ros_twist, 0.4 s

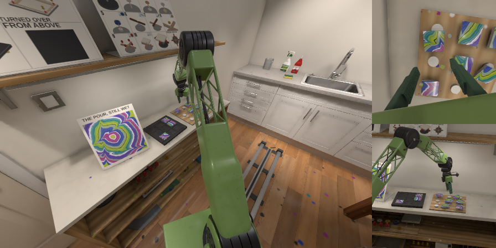R 986 -102 920, 11 -16 -98, -62 -79 6, 72. Base. Camera 22 170 1482, 74 -22 -63, -29 -96 0

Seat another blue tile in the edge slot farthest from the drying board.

twist: {linear: {x: 0.061, y: -0.084, z: -0.040}, angular: {x: 0.00, y: -0.15, z: -0.52}}
gripper: {position: 0.072}
cmd_vel: {linear: {x: 0.000, y: 0.000}, angular: {z: 0.000}}
